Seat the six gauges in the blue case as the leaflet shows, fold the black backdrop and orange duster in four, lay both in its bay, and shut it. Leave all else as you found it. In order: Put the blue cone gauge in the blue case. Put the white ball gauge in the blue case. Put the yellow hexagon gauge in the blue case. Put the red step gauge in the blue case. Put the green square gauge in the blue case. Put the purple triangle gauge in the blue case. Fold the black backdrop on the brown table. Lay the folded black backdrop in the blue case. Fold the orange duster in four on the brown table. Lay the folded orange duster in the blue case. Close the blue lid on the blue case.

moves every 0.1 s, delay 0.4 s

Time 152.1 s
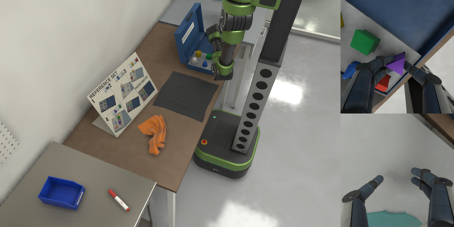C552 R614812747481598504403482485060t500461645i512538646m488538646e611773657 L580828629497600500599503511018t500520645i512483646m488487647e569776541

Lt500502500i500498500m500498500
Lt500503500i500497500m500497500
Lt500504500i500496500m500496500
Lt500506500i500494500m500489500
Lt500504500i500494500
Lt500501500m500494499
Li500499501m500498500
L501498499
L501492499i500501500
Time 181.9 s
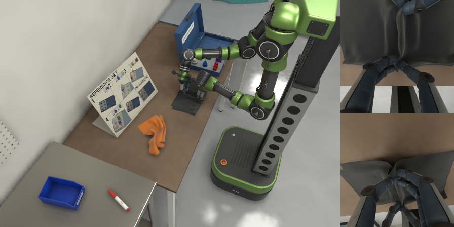C552 R519831561509599495546500589000t500493645i512507645m488507647e609769584 L544831548491599505546499589000t500507644i512493647m488490645e611777478

hold
hold
R500491500498500497500 L502491499502500504500
R500480501496500493500 L502480499503500507500
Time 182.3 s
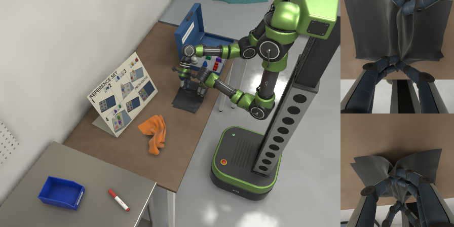C552 R519826561509599495546500589000t500493645i512507645m488507647e609769584 L544826548491599505546500589000t500507644i512493647m488490645e611777478

R499465501495500490500 L503465499505500511500
R497453502494500489500 L501454501506500511500
R490447509495499491500 L494448508505499509500t500481490
R480446517497498494500 L483447518503498506500
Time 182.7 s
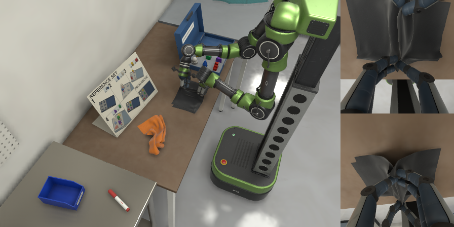C552 R519823561512599494546500589000t500494645i512507645m488507647e607768584 L544823548487599507546500589000t500507644i512493647m488490645e613776477

R469450527499497496500 L472451529501497503500
R462454532500496498500 L465455536501496501500
R460458534500496499500 L463459538500496500500
R463462532500496500500 L466462535500496500500
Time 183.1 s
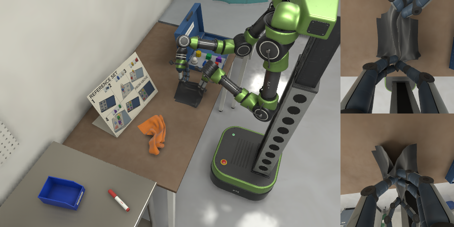C552 R516807563523597488545500589000t500494645i512507645m488507647e597763586 L542807550476596512545500589000t500507644i512493647m488490645e613776476

R472469526500497500500 L474469528500497500500
R481476518 L482477520
R490486510500498501500 L491487511
R496493504500499501500
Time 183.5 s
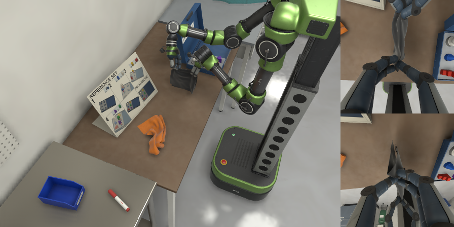C552 R503792574525596489541500591000t500494645i512507645m488507647e582751590 L529792563475596511541500591000t500507644i512493647m488490645e596777490

hold
hold
hold
hold
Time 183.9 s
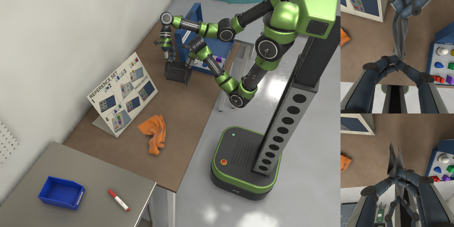C552 R497786579525596489539500592000t500494645i512507645m488507647e576745593 L524786568475596511539500592000t500507644i512493647m488490645e589775496

hold
hold
hold
hold
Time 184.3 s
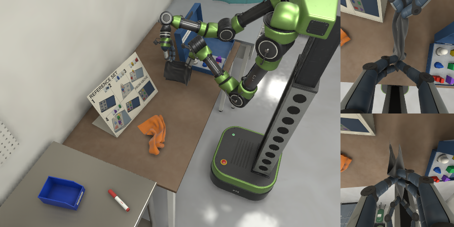C552 R497786579525596489539500592000t500494645i512507645m488507647e576745593 L524786568475596511539500592000t500507644i512493647m488490645e589775496

hold
hold
R501492500 L501492500
R501485500 L501485499
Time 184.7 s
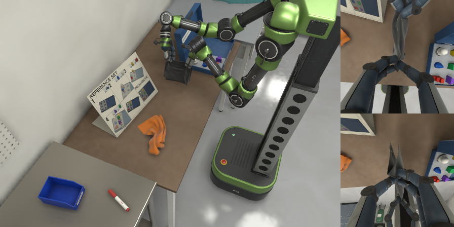C552 R497786579525596489539500592000t500494645i512507645m488507647e576745593 L524786568475596511539500592000t500507644i512493647m488490645e589775496

R501479499 L501479500
R501479499 L501479500500499500500
R501484500 L502485500
R501491500 L502492500
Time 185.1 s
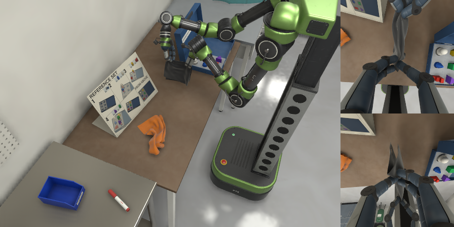C552 R497784579525596489539500592000t500494645i512507645m488507647e575744593 L524785568475596511540500592000t500507644i512493647m488490645e588775497

hold
hold
L501499499
hold
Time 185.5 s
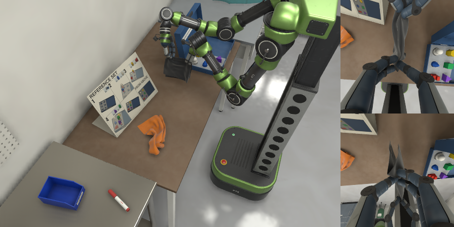C552 R497779579525596489539500592000t500494645i512507645m488507647e575744593 L524779568475596511539500592000t500507644i512493647m488490645e586774499

hold
B498494500
B494484500
B489472501
B484461501
